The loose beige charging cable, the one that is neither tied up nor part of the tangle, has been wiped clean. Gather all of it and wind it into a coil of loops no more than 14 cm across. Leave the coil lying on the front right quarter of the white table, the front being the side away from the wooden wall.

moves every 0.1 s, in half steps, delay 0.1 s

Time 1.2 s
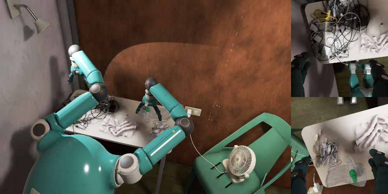C542 R519767512500600500409500541126t500425646i512574647m488574647e558722450 L414745548500600499591500458126t500575645i512426647m488426647e452705487

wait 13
L500500500
hold
hold
hold
hold
R499500502500502500500t500501500i500499500m500499500 Lt500499500i500501500m500501500
R494500506500516500500t500509500i500491500m500491500 Lt500491500i500509500m500509500
R486500513500534500500t500512500i500488500m500488500 Lt500488500i500512500m500512500
R476502521500556500500t500511500i500489500m500489500 Lt500489500i500511500m500511500
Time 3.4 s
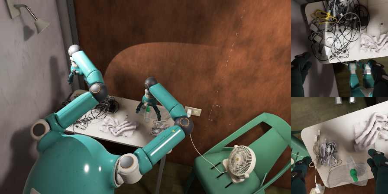C542 R518767513500600500415500552115t500433646i512565647m488565647e557722451 L414745548500600499591500458116t500567646i512434647m488434647e452705487

R468502528500574500500t500508499i500490499m500490499 Lt500492500i500511500m500511500
R465502533500586500500t500506500i500489500m500489500e470486529 Lt500493500i500511500m500511500
R464504535500592500500t500506500i500489500m500489500 Lt500494500i500511500m500511500
R462504534500594500500t500506500i500488500m500488500 Lt500494500i500511500m500511500
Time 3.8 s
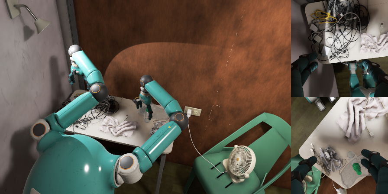C542 R511767520500600500460500592093t500442646i512553647m488553647e550720458 L414745548500600499591500458093t500557646i512447647m488447647e452705487

R462506534500594500500t500507500i500489496m500489496 Lt500494499i500511496m500511496
R462506534500594500500t500508500i500489492m500489492 Lt500493499i500511492m500511492
R462506534502596501500t500508500i500487485m500487485e460488530 Lt500492499i500513486m500513486
R462508534502596501500t500509497i500488487m500488487 Lt500491497i500512487m500512487
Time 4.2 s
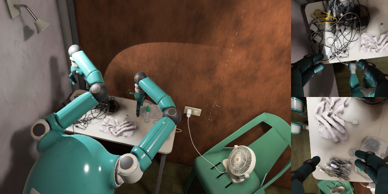C542 R502769527500600499529501596069t500451646i512537639m488537639e542719465 L414745548499600499591500458070t500550645i512463639m488463639e452705487

R464508535501594498500t500509493i500489492m500489492 Lt500491494i500511492m500511492
R462510534500594500500t500509490i500492497m500492497 Lt500491491i500510497m500510497
R462512534500594500500t500513486 Lt500487487i500506499m500506499
R462512534500594500500t500511490e451494525 Lt500489490i500506499m500506499
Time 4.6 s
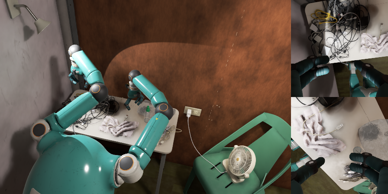C542 R494771535500600500584500555044t500464636i512526631m488526631e532719471 L414745548500600499591500458044t500536636i512475631m488475631e452705487

R462512534500594500500t500508494 Lt500491494
R465512533501590498500t500506498i500499500m500499500 Lt500494498
R467516529501584498500t500499503 Lt500495500
R474512524502566501500t500500501i500495498m500495498 Lt500495500
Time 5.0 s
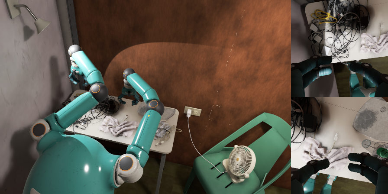C542 R487774542500600499600500491034t500472630i512524631m488524631e521719476 L414745548500600499591500458031t500526630i512478630m488478630e452705487

R482508515502546501500t500503500i500499500m500499500 Lt500496500
R492504507500522500500t500504498i500501500m500501500
R498500503i500502501m500502501
hold
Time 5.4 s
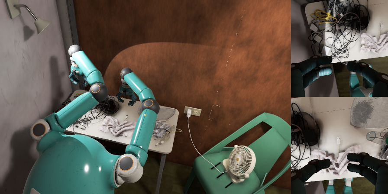C542 R484775544500600500595500470031t500475630i512523630m488523630e518720478 L414745548500600499591500458027t500523630i512478630m488478630e452705487

R500500500500500500500
R500502500
R500514500
R501528503
R500548504e501516503
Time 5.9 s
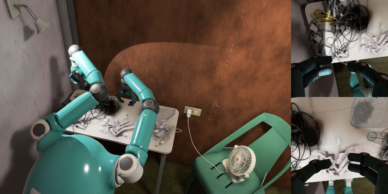C542 R484777544500600500595500470031t500475629i512524631m488524631e518722478 L414745548500600499591500458027t500523630i512478630m488478630e452705487

R500566504
R500584504503498499500
R500594504
R499588502
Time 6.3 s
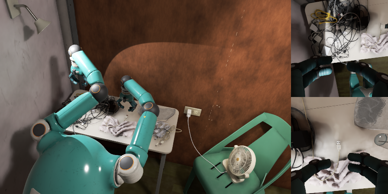C542 R484794545500600500596500471031t500475629i512524631m488524631e519730479 L414745548500600499591500458027t500523630i512478630m488478630e452705487

R500576500
R500554500
R500536500
R500518500
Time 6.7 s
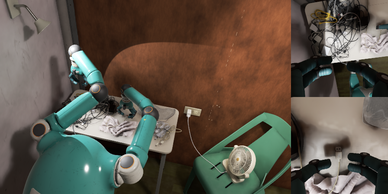C542 R484807545500600501596500471031t500475629i512524631m488524631e519737480 L414745548500600499591500458027t500523630i512478630m488478630e452705487

R500506500
hold
R500500500
hold
R500504500
R500508500
R500510500
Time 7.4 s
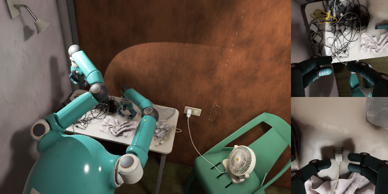C542 R484808545500600501596500471031t500475629i512524631m488524631e519738480 L414745548500600499591500458027t500523630i512478630m488478630e452705487

R500512500
R500512500
R500510500
R500510500e497498501
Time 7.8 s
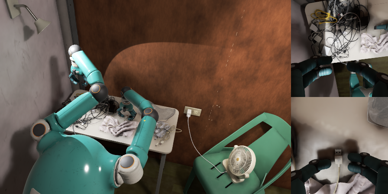C542 R484811545500600501596500471031t500475629i512524631m488524631e519739480 L414745548500600499591500458027t500523630i512478630m488478630e452705487

R500500500
hold
hold
hold
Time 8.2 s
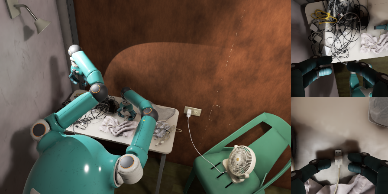C542 R484811545500600501596500471031t500475629i512524631m488524630e518738480 L414745548500600499591500458027t500523630i512478630m488478630e452705487

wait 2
Rt500501500i500499500m500499500
Rt500505500i500495500m500495500e502510501
hold
Ri500495500m500495500
Rt500503500i500495500m500495500
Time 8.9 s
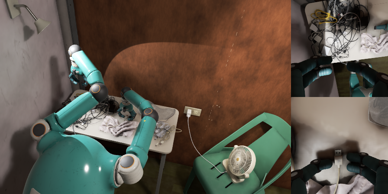C542 R484811545500600501596500471023t500479629i512520631m488520630e519740480 L414745548500600499591500458027t500523630i512478630m488478630e452705487

Ri500495500m500495500
Rt500503500i500495500m500495500
Rt500503500i500495500m500495500
Rt500504500i500495500m500495500
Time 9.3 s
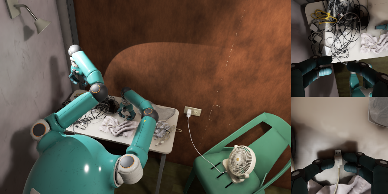C542 R484811545500600501596500471015t500482629i512514631m488514630e519740480 L414745548500600499591500458027t500523630i512478630m488478630e452705487

Rt500504500i500495500m500495500
Rt500499500i500501500m500495500
Rm500495500
Rt500501499i500498499m500500499
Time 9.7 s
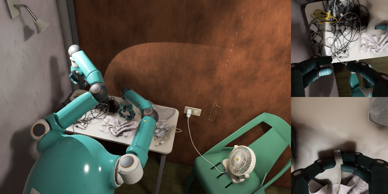C542 R484811545500600501596500471010t500483630i512513631m488509631e519740480 L414745548500600499591500458027t500523630i512478630m488478630e452705487

Rt500505498i500496498m500500499
Rt500507497i500494498m500499498
Rt500505498i500496499m500498499
Ri500496498m500497499
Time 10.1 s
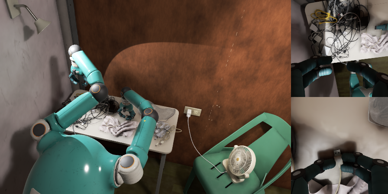C542 R484811545500600501596500471008t500485629i512512631m488509630e519740480 L414745548500600499591500458027t500523630i512478630m488478630e452705487

Rt500505498i500495498
Rm500496499
Rm500496498
R500494500500498500500t500506497i500494497
R497482501497496501500
R493462500497492501500
R488442497500486500500m500496498
